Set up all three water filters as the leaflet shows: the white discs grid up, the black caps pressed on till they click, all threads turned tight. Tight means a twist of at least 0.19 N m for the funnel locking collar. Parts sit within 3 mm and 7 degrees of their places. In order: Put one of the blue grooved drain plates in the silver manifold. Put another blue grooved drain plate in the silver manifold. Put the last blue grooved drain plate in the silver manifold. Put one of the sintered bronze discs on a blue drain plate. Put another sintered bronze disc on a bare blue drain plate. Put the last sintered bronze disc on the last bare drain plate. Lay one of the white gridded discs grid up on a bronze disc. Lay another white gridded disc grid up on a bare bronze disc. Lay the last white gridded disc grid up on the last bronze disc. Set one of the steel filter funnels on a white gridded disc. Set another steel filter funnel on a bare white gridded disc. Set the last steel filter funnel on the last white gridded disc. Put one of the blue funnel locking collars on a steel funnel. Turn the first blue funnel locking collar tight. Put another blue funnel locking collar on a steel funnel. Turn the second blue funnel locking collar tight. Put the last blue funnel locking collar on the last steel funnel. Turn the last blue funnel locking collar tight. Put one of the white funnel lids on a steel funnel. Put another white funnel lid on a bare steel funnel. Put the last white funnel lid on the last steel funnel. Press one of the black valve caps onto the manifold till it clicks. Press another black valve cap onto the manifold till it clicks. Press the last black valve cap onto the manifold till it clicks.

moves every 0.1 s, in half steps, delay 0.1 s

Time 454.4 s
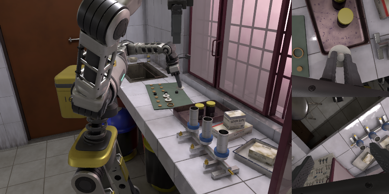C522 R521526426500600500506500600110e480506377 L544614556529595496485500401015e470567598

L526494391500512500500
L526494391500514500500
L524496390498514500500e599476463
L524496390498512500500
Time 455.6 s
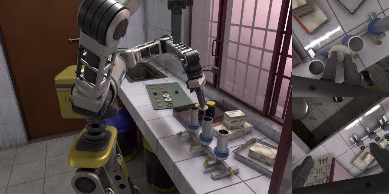C522 R521526426500600500506500600110e480506378 L561611486526596488458500409015e528557559

L524496392498514498500
L525502396500514500500
L523510404500512500500
L516520432500508498500
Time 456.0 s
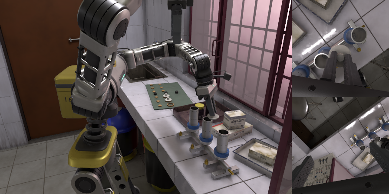C522 R521526426500600500506500600110e480506378 L566611463525596486449500414015e535558538

L509526462
L505520485
L504506497498500500500
hold
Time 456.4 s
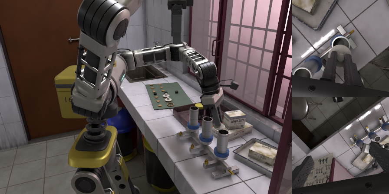C522 R521526426500600500506500600110e480506378 L568615455525596485447501415015e536560533

hold
hold
L500500500
L504502497
L513504492
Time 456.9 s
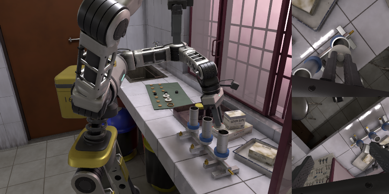C522 R521526426500600500506500600110e480506378 L568615455525596484447500415015e536560533

L518510488
L518516488
L513520492
L506520497
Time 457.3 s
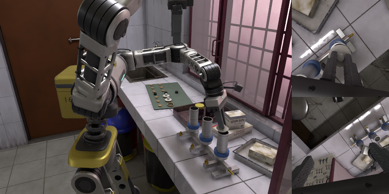C522 R521526425500600500506500600110e480506378 L571617453525596484447500415015e537562530

L502514500
hold
L500504500500500500515
hold
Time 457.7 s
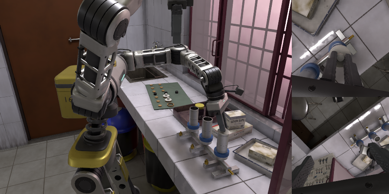C522 R521526426500600500506500600110e480506378 L572620453526595484447500415020e537563530

hold
hold
hold
hold
L501482506e499484504
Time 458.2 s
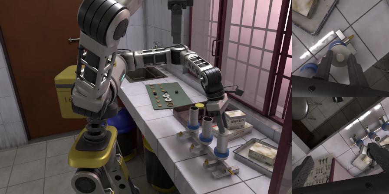C522 R521526426500600500506500600110e480506378 L572620453525595484447500415030e537563530

L501468516
L507478550
L512502583
L518514605
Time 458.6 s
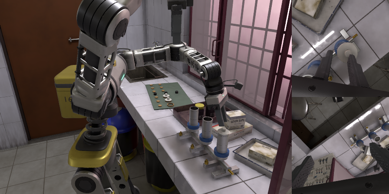C522 R521526425500600500506500600110e480506377 L573616463526595484447500415030e535560539

L516516609
L517516611
L517516611
L517518611
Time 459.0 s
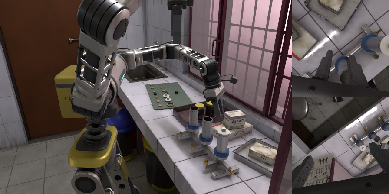C522 R521526425500600500506500600110e480506377 L577620486526595484447500415030e529563558

L515518611
L513516612e453502566
L511516612
L507516611
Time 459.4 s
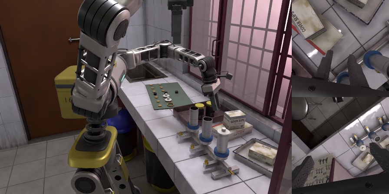C522 R521527425500600500506500600110e480507378 L579623510525595484447500415030e518565573

L501516612
L494518611
L488518610
L482518609
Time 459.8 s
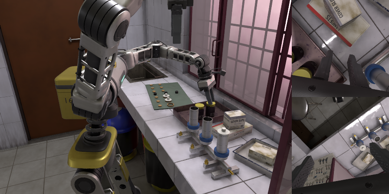C522 R521526426500600500506500600110e480507378 L578627534525595484447500415030e506568584

L476518610e438500540
L469518608
L465516606
L458518603
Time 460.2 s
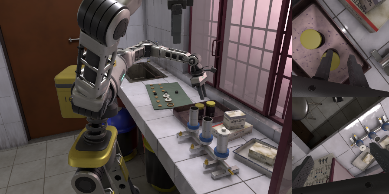C522 R521526426500600500506500600110e480506377 L572631557525595484447500415030e492568592

L454518602
L447518597
L442516594
L438516593
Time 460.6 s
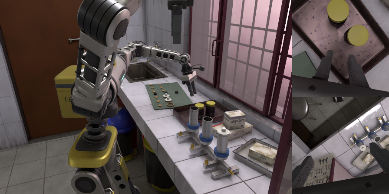C522 R521526426500600500506500600110e480506377 L561634578526595484447500415030e477569597

L436518593
L436518591
L435516589
L435516589
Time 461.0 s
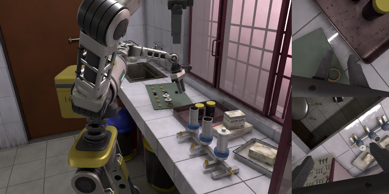C522 R521526426500600500506500600110e480506378 L547638597526595484447500415030e464568598

L436518591e458500502
L437524587e467502500
Re500500502 L443530578e479504498
L460534556
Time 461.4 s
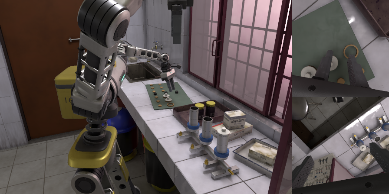C522 R521526426500600500506500600110e480506378 L534643616525595484447500415030e457568598

L478532533
L492522514
hold
hold
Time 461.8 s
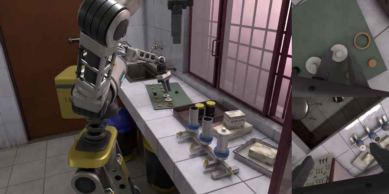C522 R521526426500600500506500600110e480506378 L531648620525595484447500415030e457568598

hold
L500512500
L498526500
L498540500
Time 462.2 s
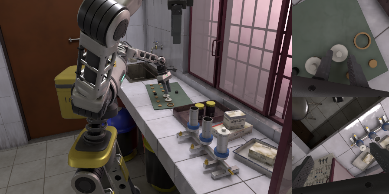C522 R521526426500600500506500600110e480506378 L531650620525595484447500415030e458569598

L498546502
L498542502
L498530502502500500500
L500514500
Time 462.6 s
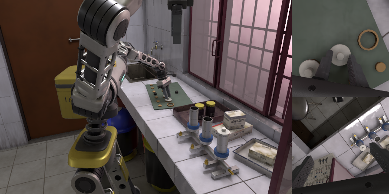C522 R521526426500600500506500600110e480506378 L530659620525595484447500415030e462569598

hold
hold
L500500500500500500480
hold
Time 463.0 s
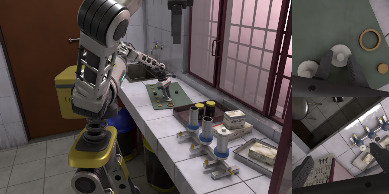C522 R521526426500600500506500600110e480506378 L530659620525596485447500415022e463569598

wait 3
L500500500500500500495
hold
hold
L500480500
L500458500
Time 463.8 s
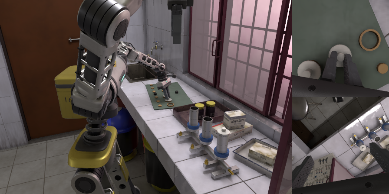C522 R521526426500600500506500600110e480506378 L530658620525596485447501415015e462569598

L498430500
L500408498
Re500498500 L501396494e463498497
L503394485e469502496
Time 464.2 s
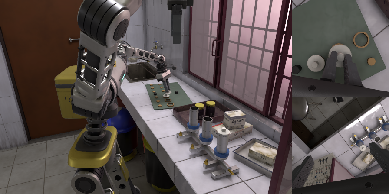C522 R521526426500600500506500600110e480506378 L530640620525596485447501415015e454568598

L508398466e475502499
L512410445
L516432422
L519454405
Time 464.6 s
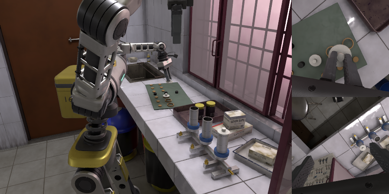C522 R521526426500600500506500600110e480506378 L533620606526596485447501415015e449567597

L521474394
L522486390
L522492390498500500500
L522494390
